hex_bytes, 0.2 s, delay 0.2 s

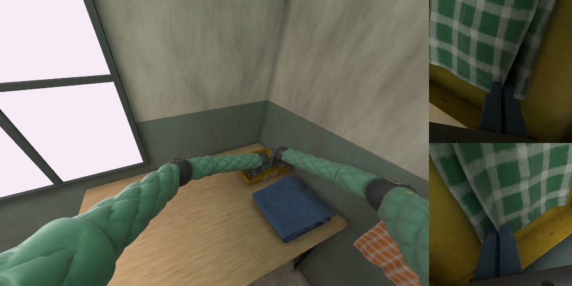R 442 789 846, 10 85 51, -34 -45 82, 2. L 235 789 760, -18 89 42, 34 46 -82, 2. Base. Head 8 35. Camera 821, 0 58 81, 100 0 0

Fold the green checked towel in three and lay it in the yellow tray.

7F17FB7CD800800800BEE8008037D38067F6808BF0800800800800800
